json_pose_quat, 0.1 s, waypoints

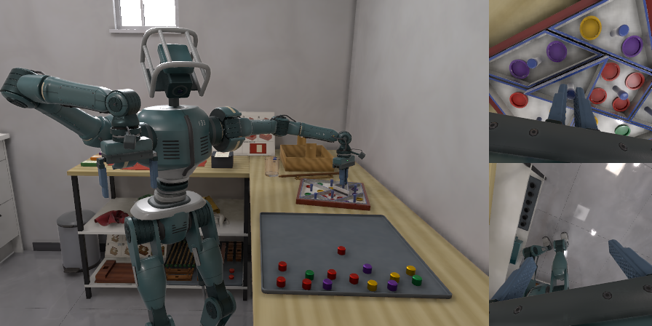R 382 -291 291, 0 0 -100, 0 -100 0, 110. L 230 750 71, 8 0 -100, 7 -100 0, 12. Base. Camera 1216 -552 583, -78 57 -26, 59 81 1
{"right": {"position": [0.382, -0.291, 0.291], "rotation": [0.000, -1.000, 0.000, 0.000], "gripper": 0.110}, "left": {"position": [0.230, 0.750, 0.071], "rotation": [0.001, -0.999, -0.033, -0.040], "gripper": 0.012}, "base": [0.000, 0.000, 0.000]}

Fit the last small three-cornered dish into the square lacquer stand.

{"left": {"position": [0.229, 0.749, 0.066], "rotation": [-0.002, -0.999, -0.037, -0.040], "gripper": 0.000}}
